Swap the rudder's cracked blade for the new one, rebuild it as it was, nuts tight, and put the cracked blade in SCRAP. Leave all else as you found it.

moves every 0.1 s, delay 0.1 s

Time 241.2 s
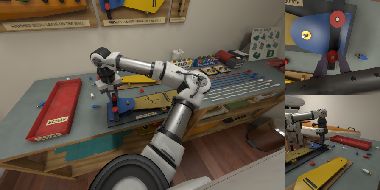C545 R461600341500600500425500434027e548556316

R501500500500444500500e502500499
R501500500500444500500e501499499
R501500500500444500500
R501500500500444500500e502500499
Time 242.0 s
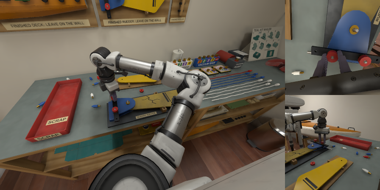C545 R461600341500600500570500428027e547556316

R501500500500444500500e502500499
R501500500500444500500e501499499
R501500501500444500500e501496498
R501500501500444500500e501498499
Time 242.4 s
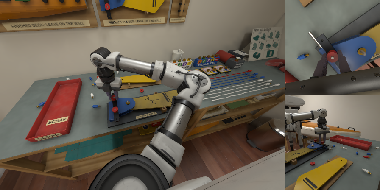C545 R461600341500600500600500501027e548556316

R500500500500444500500
R500500500500444500500
R500500500500444500500
R501500500500448500511
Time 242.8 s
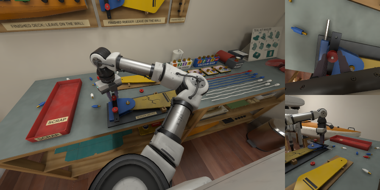C545 R461600341500600500561500579027e547561318

R501500500500466500500
R500500500500486500500
hold
R500500500
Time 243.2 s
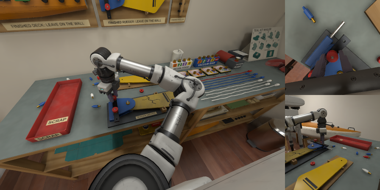C545 R461600341500600500534500594038e547563319

hold
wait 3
R500500500500523500500
R500500500500547500500
R500500500500558500500e503480493
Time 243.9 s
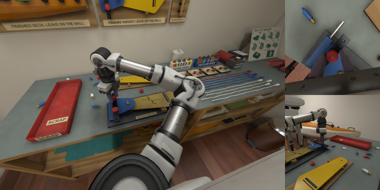C545 R461600341500600500553500584038e547561318

R500500500500558501500
R500499501500558500500
R500500500500558500500
R500500500500559500500
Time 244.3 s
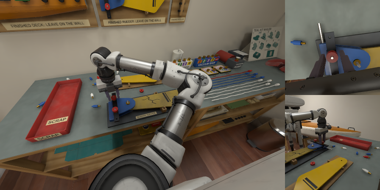C545 R461600341500600500599500517038e548552315

R500500500500559501500
R500500500500559501500e500484493
R500500500500558500500e500493497
R500500500500558500500e500499500
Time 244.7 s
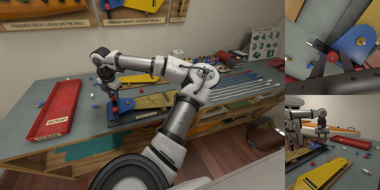C545 R461600341500600500584500445038e548546313

R500500500500558500500e500502501
R500500500500559501500e501501500
R500500500500559501500e500501500
R500500500500558500500e500495498
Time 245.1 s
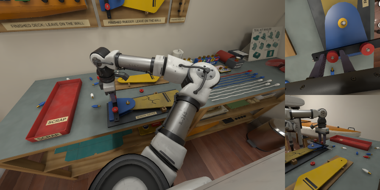C545 R461600341500600500504500400038e548547312

R500500500499558500500e499500500
R500499500500559500500e500498499
R500500500500559500500e501503501
R500500500500558500500e500499500
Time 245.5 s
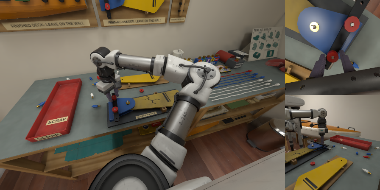C545 R461599341500600500428500430038e548546312

R500501500500558500500e501503501
R500500500500558500500e500498499
R500500500500558500500e500503501
R500500500500559500500
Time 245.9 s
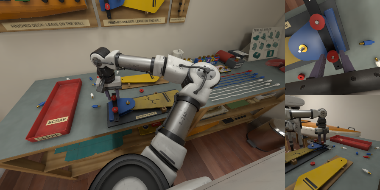C545 R461600341500600500400500496038e548546312

R500500500500559500500e501500500
R500499500500559500500e500499500
R499500500500555501462e500507503
R500500500500536500500e501507503
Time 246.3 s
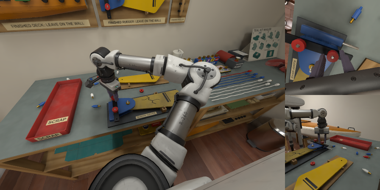C545 R461600341500600500439500579038e548546312

R500500500500514500500
hold
hold
R500501500500500500500
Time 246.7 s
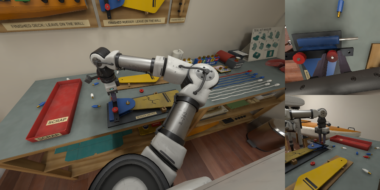C545 R461600341500600500458500591027e548548313

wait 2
R500501500500477500500
R500501500500453500500
R500501500500442500500
R500501500500441500500e499523508
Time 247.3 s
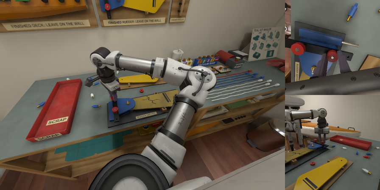C545 R461600341500600500424500565027e548551314

R500501500500441500500e499515505
R500501500500441500500e500504501
R500501500500441500500
R501501500500441500500e500497499
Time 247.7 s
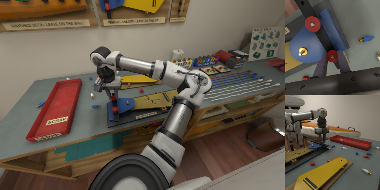C545 R461599342499600500403499476027e548556316

R501501500500441500500
R501501500501441500500e501499499
R501501500501441500500e499500500
R501501500501442500500e499500500
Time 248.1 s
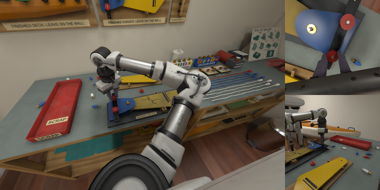C545 R461599341499600500445499417027e548556316

R501501500501442500500e502498498
R501501500501441500500
R501501500501441500500e501499499
R501501500501442500500e501499499
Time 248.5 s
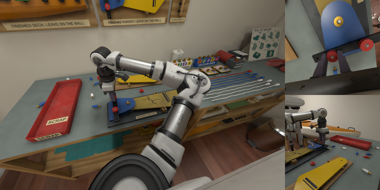C545 R461599341500600499535499406027e547556316

R501501500501442500500e501499499
R501501501501441500500e501499499
R501501501501441500500
R501501501501442500500e501500499
